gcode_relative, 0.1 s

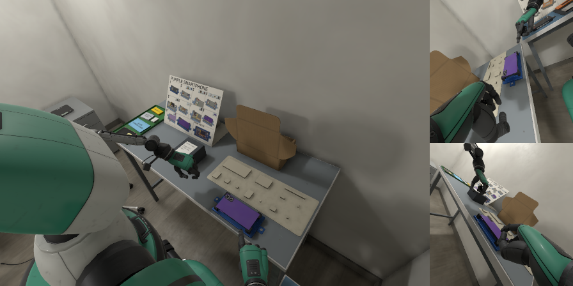R 297 -155 47, 36 34 -87, 63 60 49, 0, tips 33 78 95, 28 110 121, 6 40 64, -9 38 59, -22 37 54. L 365 200 72, 6 -11 -99, -47 87 -13, 8, tips 17 -31 106, 18 -64 107, 6 -43 74, -10 -40 66, -21 -39 59. Base. Camera 124 -321 760, 45 58 -67, 70 -70 -14

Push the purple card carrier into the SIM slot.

M2
